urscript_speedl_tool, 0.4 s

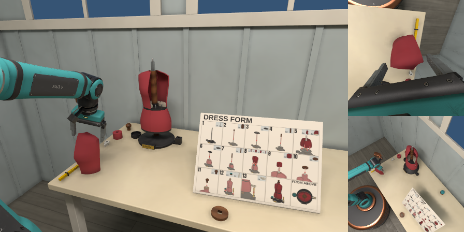R -354 409 825, -22 96 19, -97 -23 6, 105. Base. Camera 582, -1 37 93, 100 2 0

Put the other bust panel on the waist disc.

speedl(in_tool([0.000, 0.000, 0.000, 0.00, 0.00, 0.00]), a=5)
rq_move(79)
set_base([0.000, 0.000, 0.000])
